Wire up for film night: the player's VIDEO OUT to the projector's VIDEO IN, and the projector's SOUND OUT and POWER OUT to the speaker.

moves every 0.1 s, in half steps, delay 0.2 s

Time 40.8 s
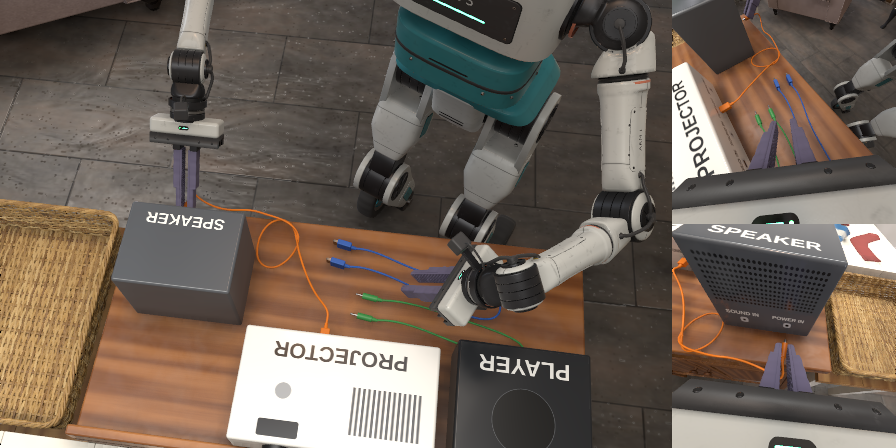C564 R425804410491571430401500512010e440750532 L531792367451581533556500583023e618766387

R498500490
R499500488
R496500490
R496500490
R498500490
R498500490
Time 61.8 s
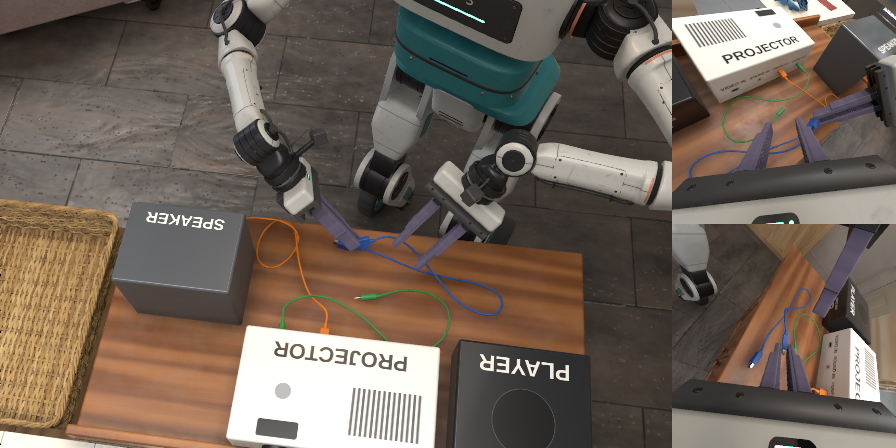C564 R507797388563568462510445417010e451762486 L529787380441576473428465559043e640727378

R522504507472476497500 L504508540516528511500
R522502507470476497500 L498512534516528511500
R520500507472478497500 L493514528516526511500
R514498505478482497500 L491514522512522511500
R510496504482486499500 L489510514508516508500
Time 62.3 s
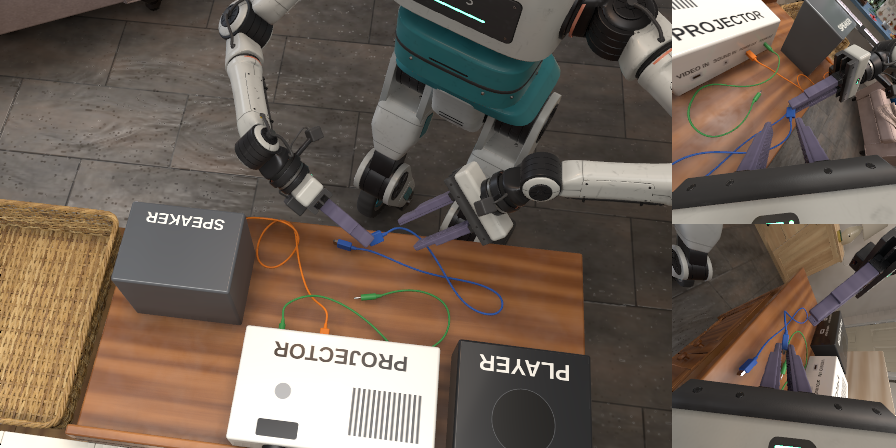C564 R513798390573555460524424439010e454768491 L530789391430571501450449569043e651727384

L494506508
R502500502498498500500 L498502502502502500500
hold
hold
L486512503e482502491
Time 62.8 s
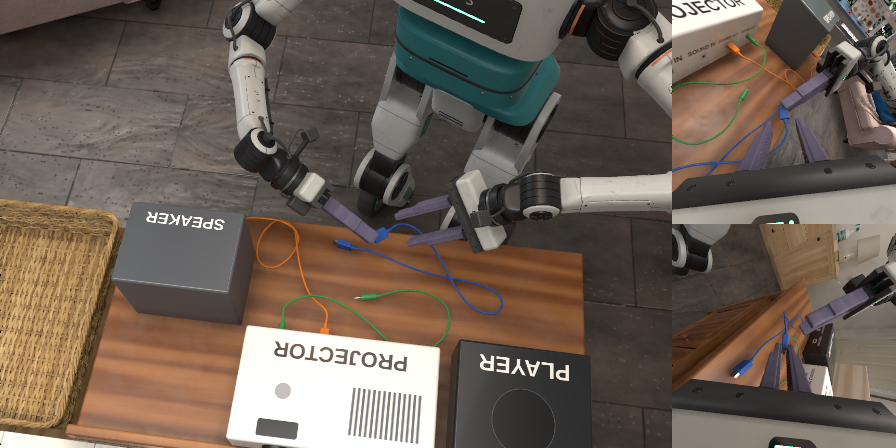C564 R515798391577550461528418450010e455770492 L529791393427567512459442571043e651728384

L470524507e465508482
L464530506e459510480
L468530506e461514484
L474522505e470518491
L482516503e480510493
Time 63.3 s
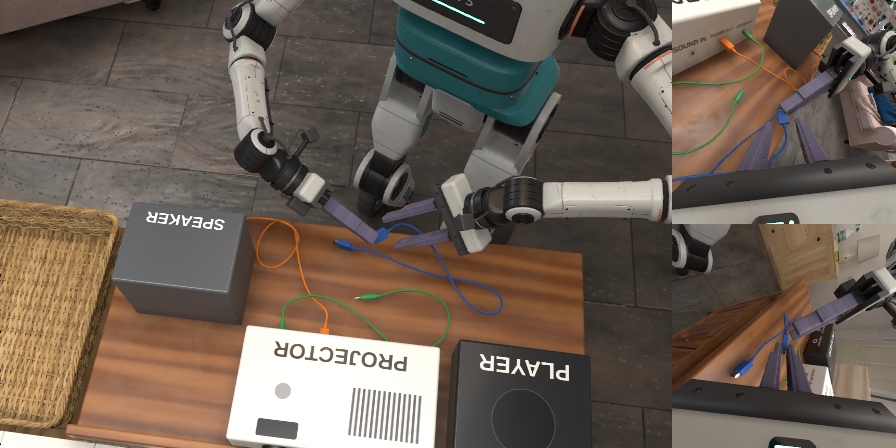C564 R515798391577550461528418450010e455771492 L522796394427567512459443571043e645730381

Le490506498
L498502500
hold
L500500500498500500460
L500500500498500500460
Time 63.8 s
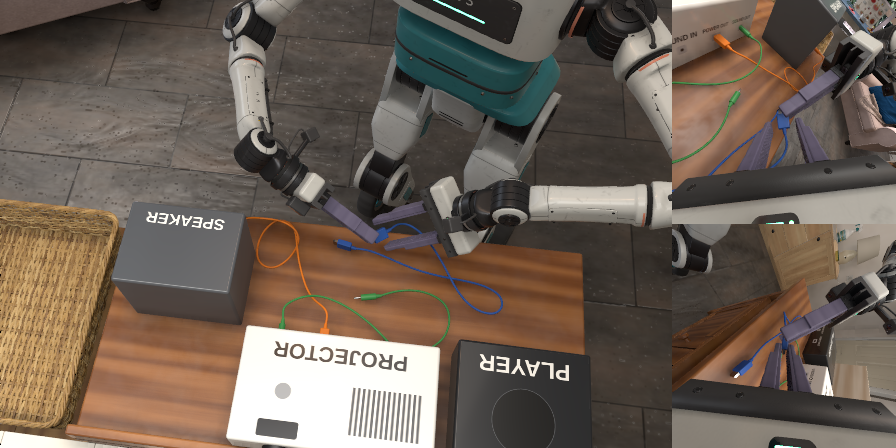C564 R515798391577550461528418450010e455771492 L519799395427567512459443571043e640733379

L500500500500502500460
hold
L500500500500500500478
hold
hold
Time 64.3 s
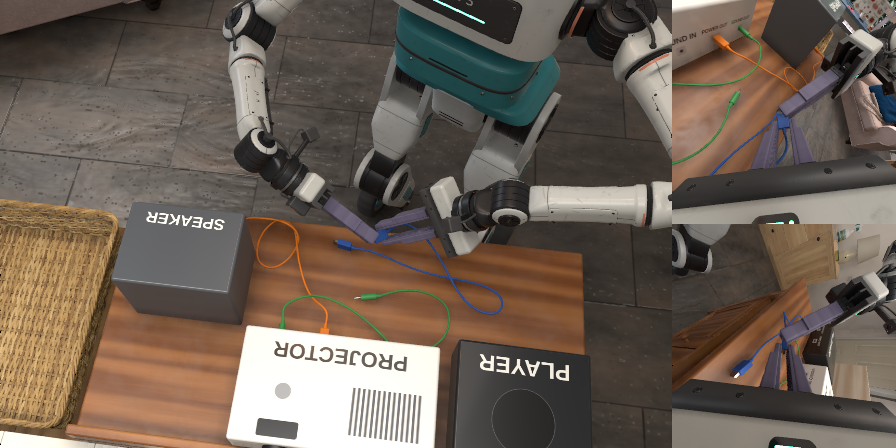C564 R515798391577550461528418450010e455771492 L519799395427567512459443571020e640732379

hold
hold
hold
R500500500500500500513
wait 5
R488492505
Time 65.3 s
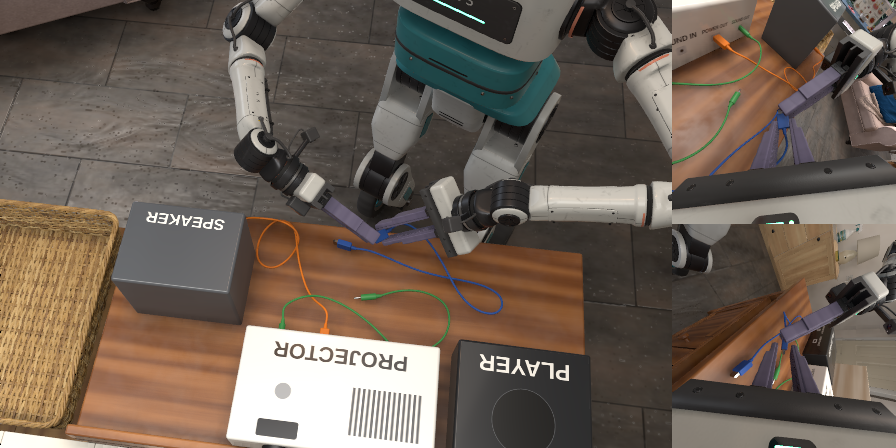C564 R515798391577550461528418450023e455771492 L519799395427567512459443571020e640733379

R465476518
R459468522 L504498500498496498500
R473472517 L512496499496488494500
R487474513504504498500 L522496491494482490500
R491470512514512499500 L533500484491478488500
